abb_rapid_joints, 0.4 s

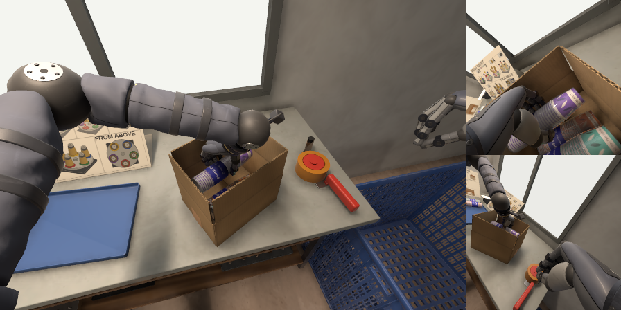R joints 32 52 14 105 94 -98 -11, 468 -343 1108, 5 33 -94, 74 62 26, 0, tips 15 41 124, 21 51 126, 4 49 125, -12 51 122, -28 53 109. L joints 99 13 -110 97 68 -94 129, 538 51 931, -2 -1 -100, -72 -69 2, 46, tips 15 -17 124, 22 -77 126, 4 -77 125, -13 -76 122, -28 -75 109. Torso joints 678. Base. Head 4 46. Camera 131 6 1391, 70 4 -72, 6 -100 0
T_ROB_R: MoveAbsJ [32.4,52.2,14.0,105.5,94.3,-97.9,-11.3], vmax, fine, tool0;
T_ROB_R: g_MoveTo 0.0;
T_ROB_R: Set_thumb [14.8,41.1,123.5];
T_ROB_R: Set_index [21.2,51.0,125.6];
T_ROB_R: Set_middle [4.2,49.3,125.0];
T_ROB_R: Set_ring [-12.2,51.0,122.0];
T_ROB_R: Set_little [-27.9,53.2,109.3];
T_ROB_L: MoveAbsJ [99.0,12.8,-109.5,97.3,68.4,-94.2,129.3], vmax, fine, tool0;
T_ROB_L: g_MoveTo 45.6;
T_ROB_L: Set_thumb [14.6,-16.5,124.5];
T_ROB_L: Set_index [21.7,-77.1,125.7];
T_ROB_L: Set_middle [4.1,-77.2,125.1];
T_ROB_L: Set_ring [-12.7,-76.1,121.9];
T_ROB_L: Set_little [-27.8,-74.7,108.9];
Set_torso [678.5];
Set_base [0.0,0.0,0.0];
Set_head [3.5,45.8];

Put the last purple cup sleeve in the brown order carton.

T_ROB_R: MoveAbsJ [32.4,52.2,14.1,105.4,94.4,-97.9,-11.3], vmax, fine, tool0;
T_ROB_R: g_MoveTo 0.2;
T_ROB_R: Set_thumb [14.8,43.3,122.8];
T_ROB_R: Set_index [20.6,48.5,124.6];
T_ROB_R: Set_middle [4.2,48.9,124.8];
T_ROB_R: Set_ring [-12.2,51.4,122.0];
T_ROB_R: Set_little [-27.8,54.0,109.3];
T_ROB_L: MoveAbsJ [92.8,12.1,-113.0,94.6,61.8,-90.8,131.3], vmax, fine, tool0;
T_ROB_L: g_MoveTo 31.2;
T_ROB_L: Set_thumb [14.3,-26.8,123.3];
T_ROB_L: Set_index [21.8,-71.4,125.2];
T_ROB_L: Set_middle [4.2,-74.8,124.8];
T_ROB_L: Set_ring [-12.5,-74.6,121.0];
T_ROB_L: Set_little [-27.7,-75.1,108.9];
Set_base [-0.1,0.0,0.0];
